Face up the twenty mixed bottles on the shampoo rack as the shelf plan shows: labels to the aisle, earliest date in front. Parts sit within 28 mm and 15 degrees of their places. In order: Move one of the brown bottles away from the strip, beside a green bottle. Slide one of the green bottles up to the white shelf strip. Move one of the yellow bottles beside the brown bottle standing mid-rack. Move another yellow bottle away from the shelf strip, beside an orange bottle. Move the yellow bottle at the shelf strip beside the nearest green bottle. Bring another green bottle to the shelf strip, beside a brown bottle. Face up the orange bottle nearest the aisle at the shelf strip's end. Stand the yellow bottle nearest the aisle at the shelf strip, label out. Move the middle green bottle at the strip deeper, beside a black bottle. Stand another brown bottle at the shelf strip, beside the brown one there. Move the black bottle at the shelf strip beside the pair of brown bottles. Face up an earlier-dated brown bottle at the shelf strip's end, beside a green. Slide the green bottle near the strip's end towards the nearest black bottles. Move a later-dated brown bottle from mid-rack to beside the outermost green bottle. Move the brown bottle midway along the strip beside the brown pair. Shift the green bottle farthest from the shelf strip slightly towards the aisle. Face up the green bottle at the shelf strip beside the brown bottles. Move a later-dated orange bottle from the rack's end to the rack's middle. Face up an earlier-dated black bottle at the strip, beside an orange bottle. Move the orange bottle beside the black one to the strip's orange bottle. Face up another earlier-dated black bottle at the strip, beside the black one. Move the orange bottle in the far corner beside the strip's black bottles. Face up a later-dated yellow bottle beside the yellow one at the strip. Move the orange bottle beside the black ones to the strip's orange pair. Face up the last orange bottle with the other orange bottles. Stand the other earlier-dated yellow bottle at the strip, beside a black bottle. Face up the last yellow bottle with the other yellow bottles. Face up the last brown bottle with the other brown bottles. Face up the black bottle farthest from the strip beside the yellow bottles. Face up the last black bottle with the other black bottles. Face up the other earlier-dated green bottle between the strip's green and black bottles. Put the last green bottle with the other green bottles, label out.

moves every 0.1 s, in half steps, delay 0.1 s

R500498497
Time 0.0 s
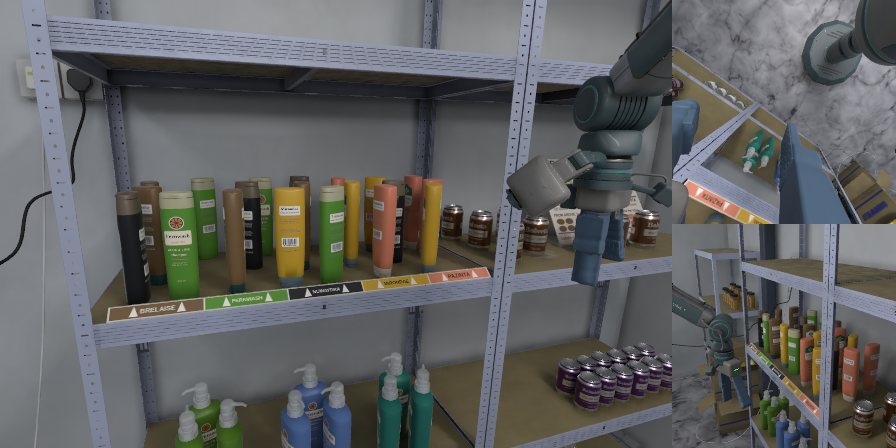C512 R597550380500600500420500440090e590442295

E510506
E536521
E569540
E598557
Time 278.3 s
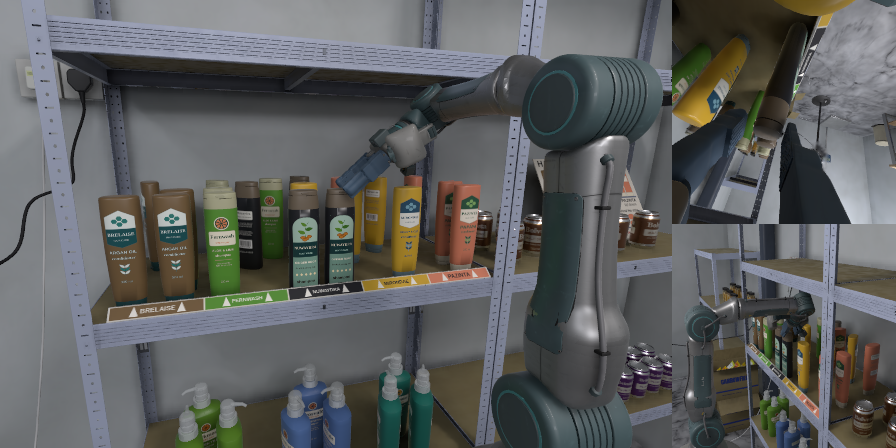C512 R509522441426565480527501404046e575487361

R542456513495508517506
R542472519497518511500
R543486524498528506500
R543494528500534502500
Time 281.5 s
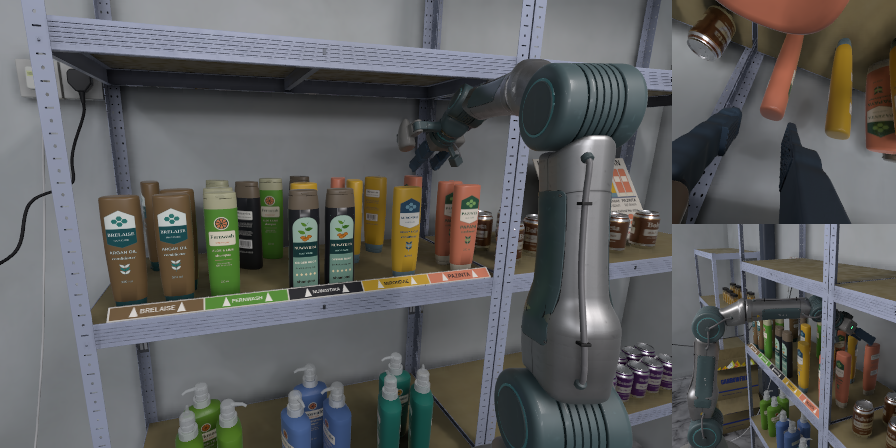C512 R558516512472557577406501466052e576488367

R489536523484500496500
R485548535481500493500
R486544533481500493500
R488536526485500494500
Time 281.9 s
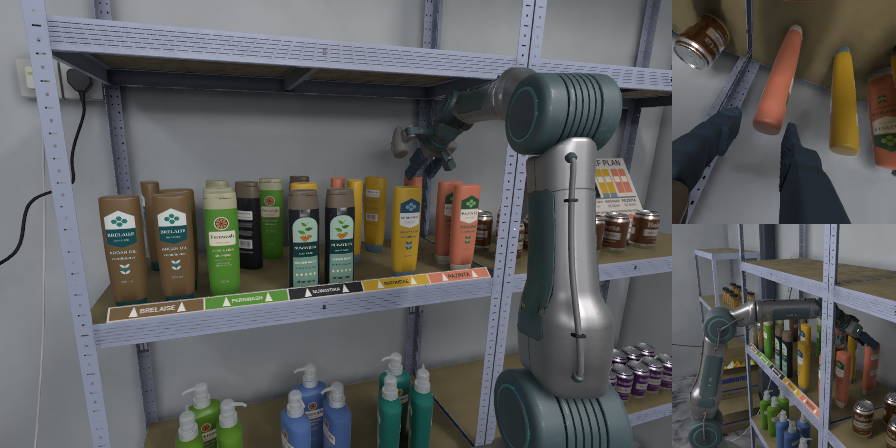C512 R555525518475567570406500466052e575490379

R492530521487500495500
R498520516491500497500
R501514513494500498500
R502506505
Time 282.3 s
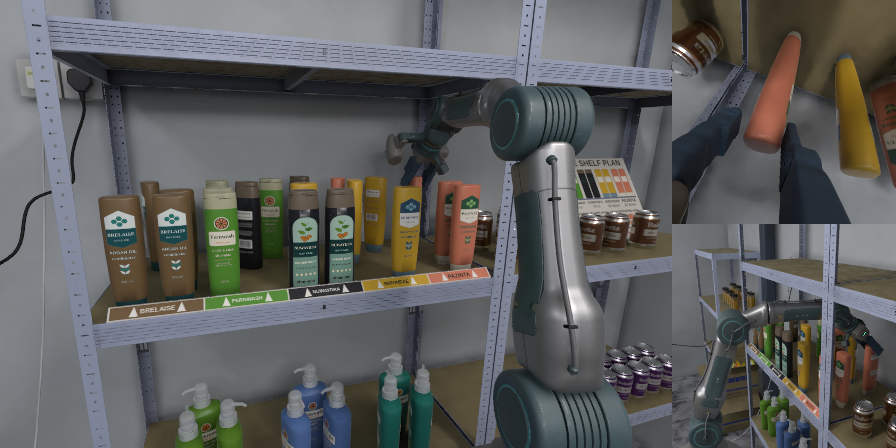C512 R554530523477573564406500466052e574492387

R503500499
R501498496500500500500
R501498498500500500460
R499498497500500500460
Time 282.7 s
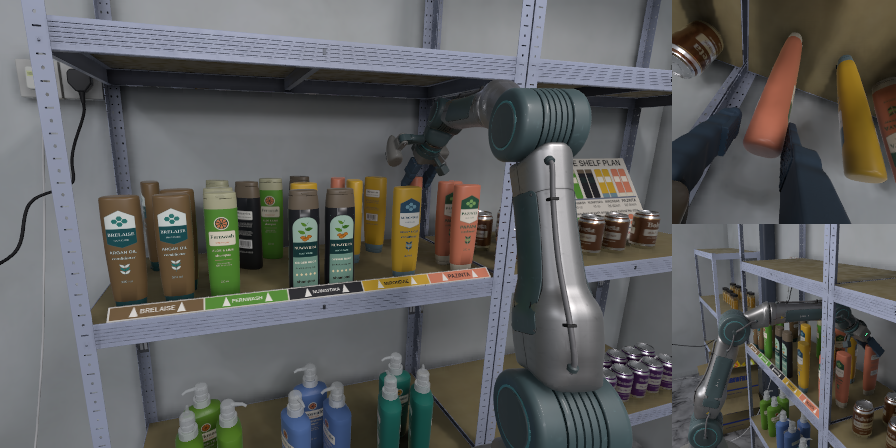C512 R555531523477573564406500466052e574492387

R499496497500500500460
hold
R501498498500500500461
hold
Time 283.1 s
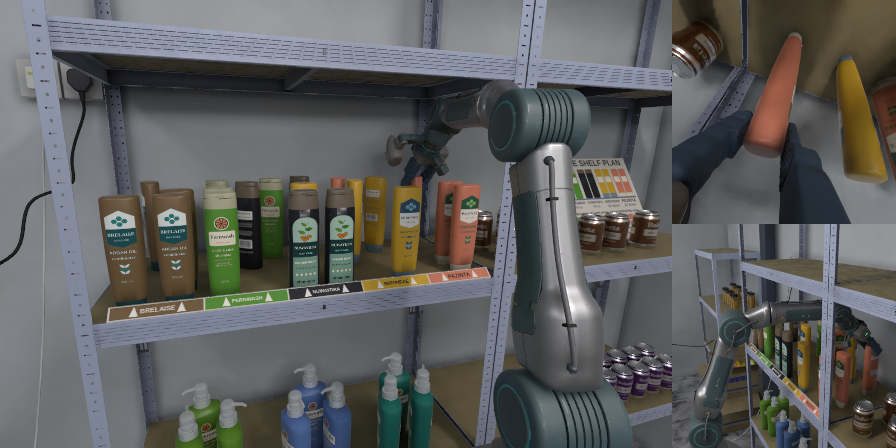C512 R555531523476573564406500466039e574492388

R501494498
R499482497
R499470497
R499474496
R501486496
